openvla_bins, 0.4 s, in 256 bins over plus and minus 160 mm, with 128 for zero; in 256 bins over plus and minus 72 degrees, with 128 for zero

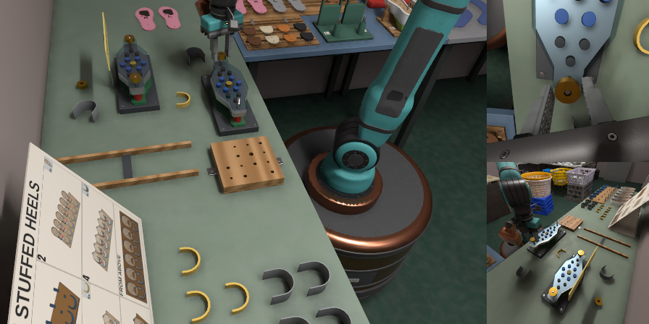R -64 -313 1187, -7 69 72, -83 37 -43, 35. Camera 1512, 7 -69 -72

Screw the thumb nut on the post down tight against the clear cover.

128 128 128 134 73 70 81
